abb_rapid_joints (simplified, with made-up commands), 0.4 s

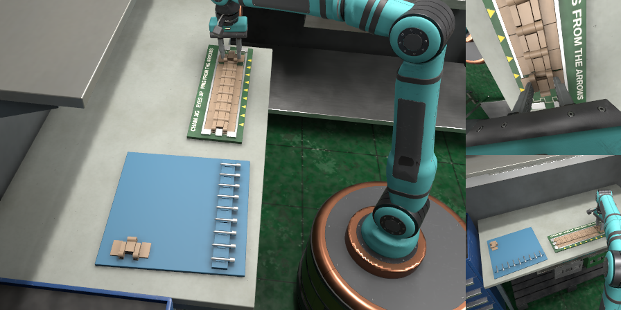R joints 37 9 93 -3 84 62, 580 -412 41, -12 2 -99, 98 -15 -12, 40. Camera 684 813 896, -7 -68 -73, -100 6 5
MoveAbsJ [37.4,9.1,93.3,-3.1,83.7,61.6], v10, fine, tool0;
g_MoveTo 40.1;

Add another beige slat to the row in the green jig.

MoveAbsJ [38.3,7.1,96.6,-0.4,76.9,60.4], v40, fine, tool0;
g_MoveTo 30.1;
